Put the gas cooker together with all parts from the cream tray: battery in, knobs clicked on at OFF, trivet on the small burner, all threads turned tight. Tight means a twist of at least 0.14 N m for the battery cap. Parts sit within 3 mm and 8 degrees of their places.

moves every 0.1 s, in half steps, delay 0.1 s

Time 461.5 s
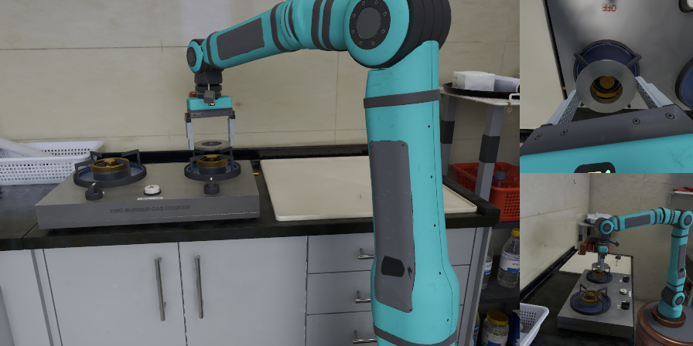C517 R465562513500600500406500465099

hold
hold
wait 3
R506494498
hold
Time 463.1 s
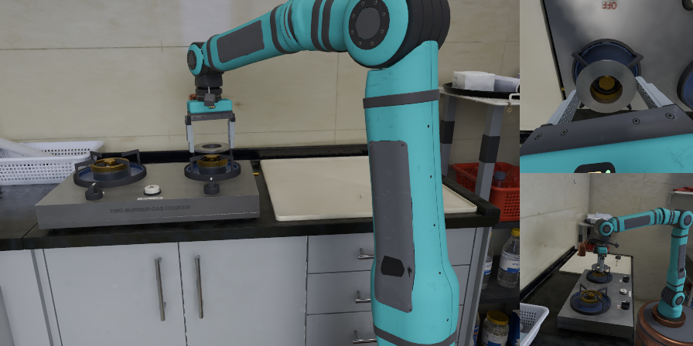C517 R465564513500600500406500465099

R502506498
R502506498
R502504498
R502502498
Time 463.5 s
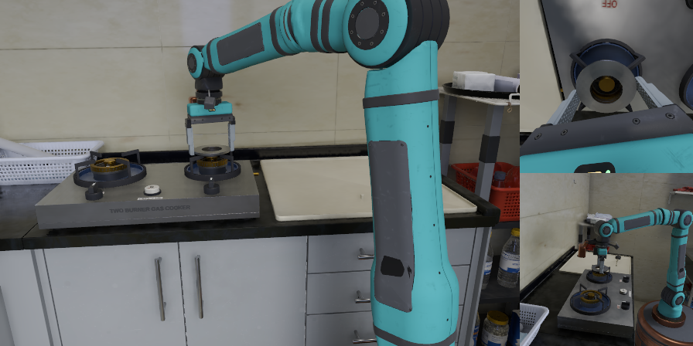C517 R465566513500600500406500465099

hold
hold
hold
R502498498500500500510
R502498498500500500509
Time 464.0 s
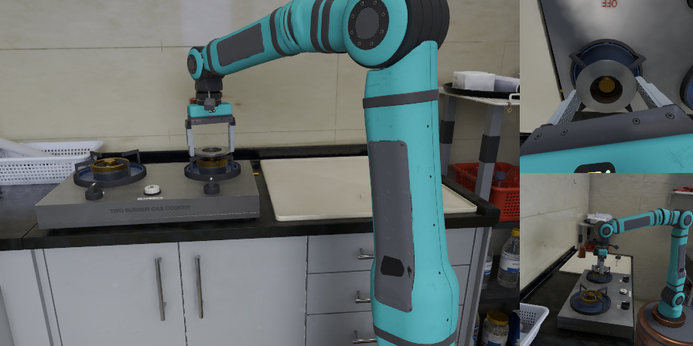C517 R465566513500600500406500465109

hold
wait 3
R506478498
R514456497500498500500
R550442495500490500500
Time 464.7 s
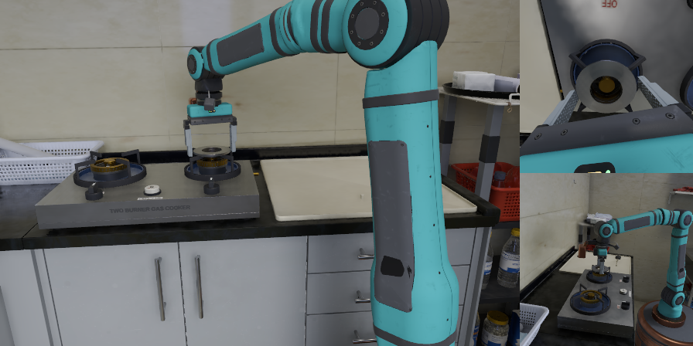C517 R466565513500600500406500465108

R588442493500482500500
R628456491500474500500
R650474490500470500500
R660492490500468500500
